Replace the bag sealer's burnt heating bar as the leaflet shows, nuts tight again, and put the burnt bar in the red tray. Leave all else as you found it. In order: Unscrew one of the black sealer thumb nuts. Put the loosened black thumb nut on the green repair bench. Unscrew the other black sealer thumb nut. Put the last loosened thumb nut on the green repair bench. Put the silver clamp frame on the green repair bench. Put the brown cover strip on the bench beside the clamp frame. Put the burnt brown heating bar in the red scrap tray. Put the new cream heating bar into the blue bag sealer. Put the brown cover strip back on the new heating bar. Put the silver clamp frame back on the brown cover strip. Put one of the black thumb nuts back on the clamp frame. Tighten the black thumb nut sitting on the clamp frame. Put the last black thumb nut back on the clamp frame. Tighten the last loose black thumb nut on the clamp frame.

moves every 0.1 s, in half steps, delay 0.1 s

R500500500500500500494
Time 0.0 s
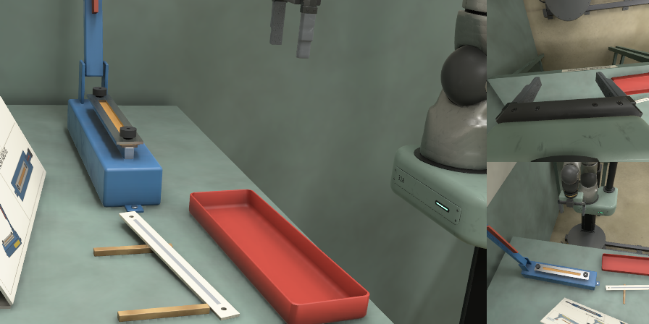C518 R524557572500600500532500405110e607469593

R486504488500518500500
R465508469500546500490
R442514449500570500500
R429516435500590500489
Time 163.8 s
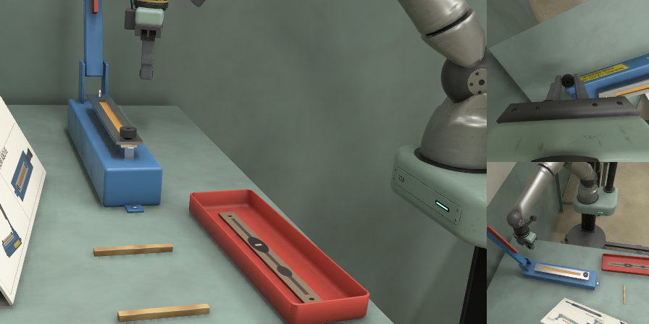C518 R461579603500600500511500401024e547493595

R471496413500402500500
R458500428500398500500
R443502450500400500500
R436504466500406500500
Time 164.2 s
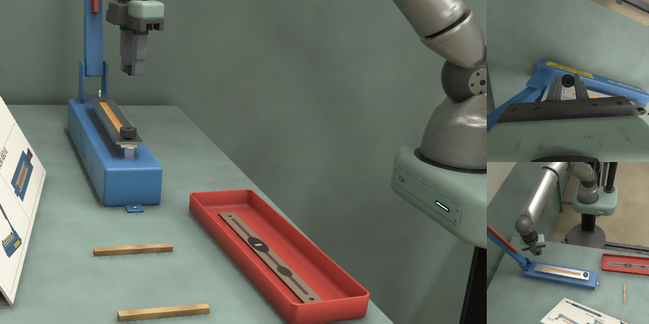C518 R455576585500600500573500432024e543497592

R448520482499430502500
R467536489499456502500
R485526494499480502500
R495510497500494500500
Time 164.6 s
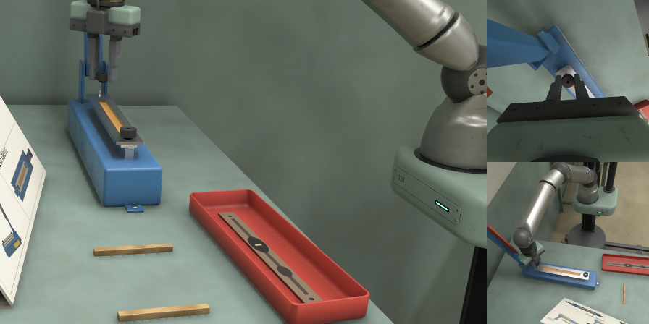C518 R445579580500600500597500477024e533509592

hold
hold
R501502503
R501506503
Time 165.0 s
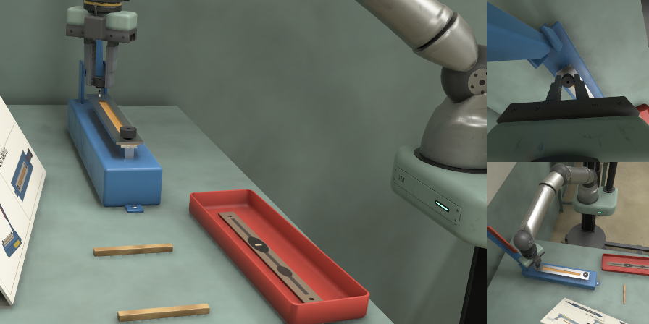C518 R443581579500600500598500482024e532510592

R501510503
R500514500
R500514500
R500514500
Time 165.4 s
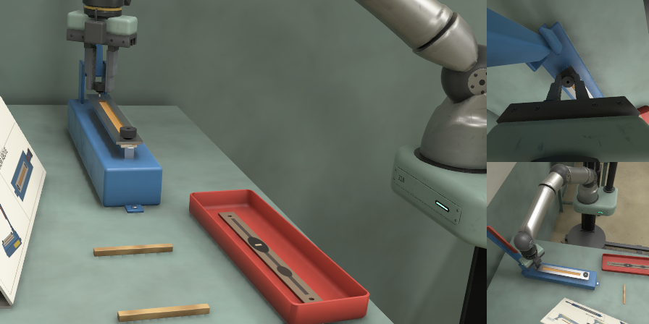C518 R443583580500600500598500482024e532510592

hold
hold
R500504500500516500500
R500504500500536500500
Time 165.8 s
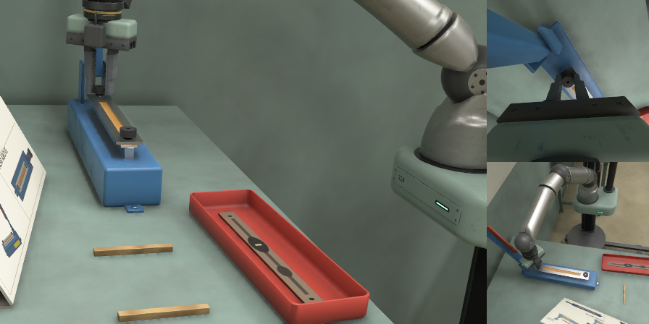C518 R443585580500600500598500481024e532511592

R500504500500564500500
R500504500500588500500
R499504502500598500500
R499504502500602500500
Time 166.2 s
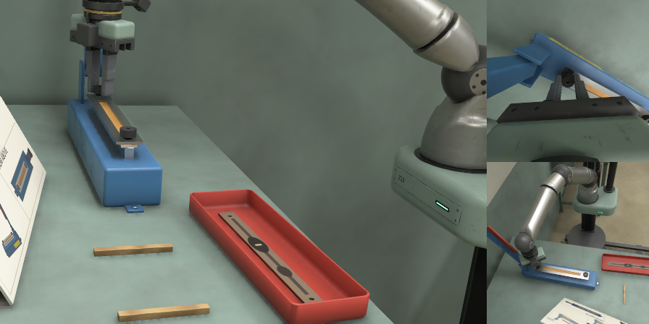C518 R444585579500600500575500434024e532510590

R499504502500602500500
R499504502500600500500
R499504502500602500500
R499502502500602500500
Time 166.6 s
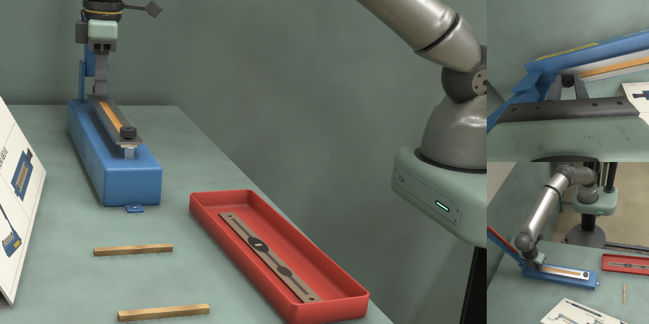C518 R444585579500600500508500400024e532510586

R498502503500602500500
R498502503500602500500
R498502503500600500500
R498502503502602501500
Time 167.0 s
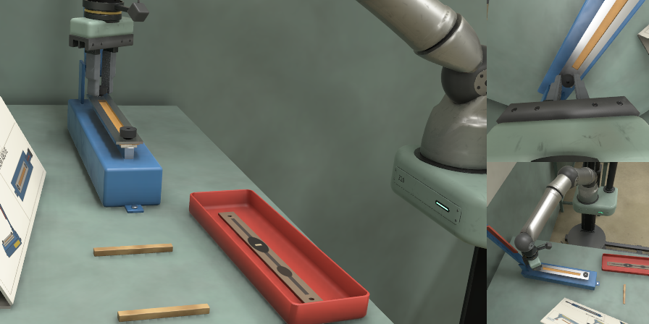C518 R444585579500600500444500417024e533510581

R500502504502602501500
R500502504500602500500
R500502504500602500500
R500502504500602500500
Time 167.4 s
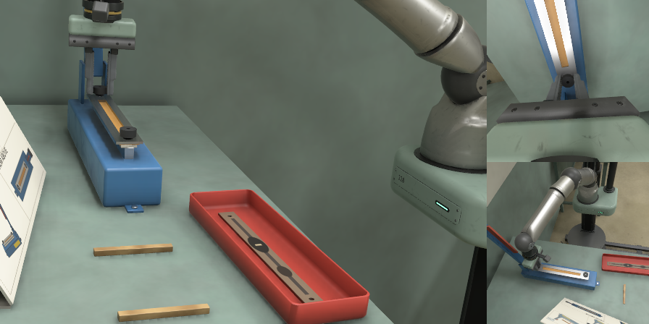C518 R443585579500600499401500489024e533511577

R500502504501602498500
R502502505501600498500
R502502505500602500500
R502502505501602498500
